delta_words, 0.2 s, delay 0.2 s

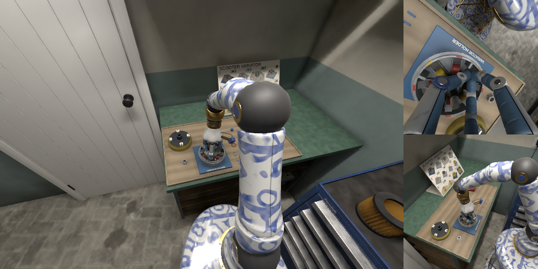R 44 575 408, -4 94 -34, -93 -16 -33, 2, tips 0 -8 148, 6 4 148, -9 7 148. Base. Head -8 47. Camera 645, 0 73 69, 100 0 0

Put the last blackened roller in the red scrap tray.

R up 2 tipaway 0 close 2t500510493i488493490m515490490 B500500500 E500500
